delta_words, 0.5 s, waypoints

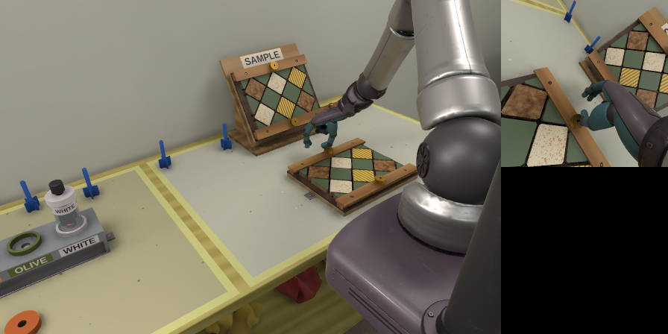R 191 558 985, -2 100 2, -88 -2 48, 31, tips 13 44 116, 24 90 125, 6 89 125, -10 40 66, -21 39 59. Base. Camera 610, -2 53 84, 100 4 0

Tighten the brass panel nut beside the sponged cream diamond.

R right 17 down 1 near 11 tipnear 1 tipright 1 open 51t513449504i500500500m500500500r500500500l500500500 B500500499
